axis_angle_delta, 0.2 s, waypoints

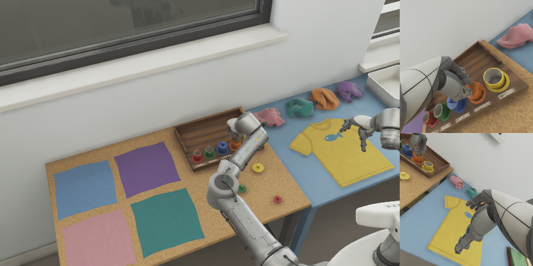R 549 -331 207, 0 0 -100, 100 0 0, 104, tips 9 -10 133, 25 112 135, 7 113 135, -11 113 131. L 839 49 85, 0 0 -100, -100 0 0, 4, tips 17 -41 134, 26 -61 135, 7 -62 135, -11 -46 60. Base. Camera -161 619 1338, 64 -25 -73, -38 -93 -2

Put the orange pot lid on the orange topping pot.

right position: 0.0 0.0 0.0; rotation: -0.71 -0.70 -0.02 0.1
left position: 0.0 0.1 -0.5; gripper: 0.0; thumb: -0.1 -1.3 -0.5; index: -0.2 0.8 -0.3; middle: 0.0 0.5 -0.2; ring: 0.0 0.1 0.1
base: 0.0 0.0 0.0
